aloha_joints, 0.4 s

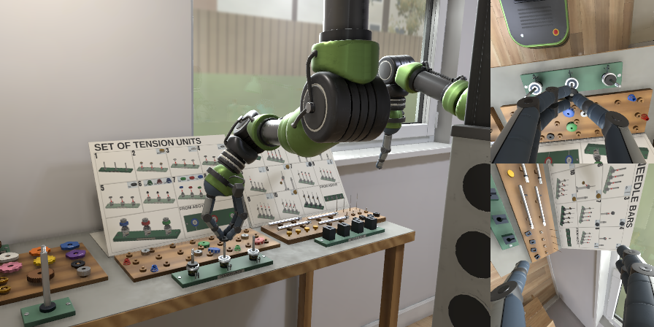R joints 5 -15 124 -5 -104 -5, 457 -266 256, 69 -8 -72, 72 4 69, 126, tips 0 -75 146, 12 74 147, -12 74 147. L joints -10 -12 96 -40 -85 -87, 386 240 94, 0 0 -100, 18 98 0, 2, tips 0 9 145, 12 -11 147, -12 -10 147. Torso joints 814. Base. Camera -420 669 423, 84 -50 -19, -51 -86 2
[-0.171, -0.203, 1.669, -0.703, -1.488, -1.511, 0.02, 0.000, 0.009, 0.145, 0.012, -0.011, 0.147, -0.012, -0.010, 0.147, 0.089, -0.269, 2.159, -0.083, -1.817, -0.084, 1.00, 0.000, -0.075, 0.146, 0.012, 0.074, 0.147, -0.012, 0.074, 0.147, 0.814, 0.000, 0.000, 0.000]

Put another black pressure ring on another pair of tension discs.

[-0.172, -0.205, 1.664, -0.701, -1.484, -1.506, 0.00, 0.000, 0.003, 0.143, 0.012, -0.005, 0.145, -0.012, -0.004, 0.145, 0.089, -0.269, 2.159, -0.083, -1.817, -0.084, 1.00, 0.000, -0.075, 0.146, 0.012, 0.074, 0.147, -0.012, 0.074, 0.147, 0.814, 0.000, 0.000, 0.000]
